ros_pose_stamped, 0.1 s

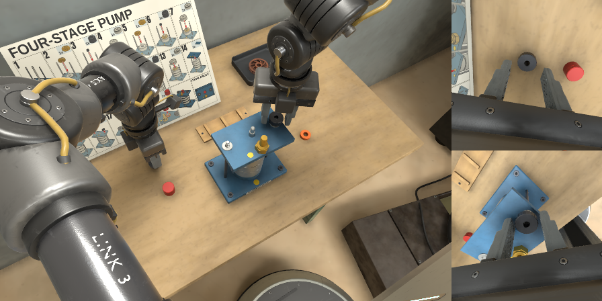R 479 -57 184, 0 0 -100, -56 -83 0, 37. L 601 190 52, 0 0 -100, -100 0 0, 44. Camera 200 243 739, 41 -27 -87, -50 -87 3
right_pose: {position: {x: 0.4790, y: -0.0574, z: 0.1841}, orientation: {x: -0.956, y: 0.293, z: -0.002, w: 0.001}}
right_gripper: {position: 0.0372}
left_pose: {position: {x: 0.6008, y: 0.1904, z: 0.0515}, orientation: {x: -0.706, y: 0.708, z: -0.002, w: 0.000}}
left_gripper: {position: 0.0435}

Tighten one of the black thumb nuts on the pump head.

right_pose: {position: {x: 0.4792, y: -0.0574, z: 0.1841}, orientation: {x: -0.955, y: 0.295, z: -0.002, w: 0.001}}
left_pose: {position: {x: 0.6008, y: 0.1902, z: 0.0515}, orientation: {x: -0.706, y: 0.708, z: -0.002, w: 0.000}}
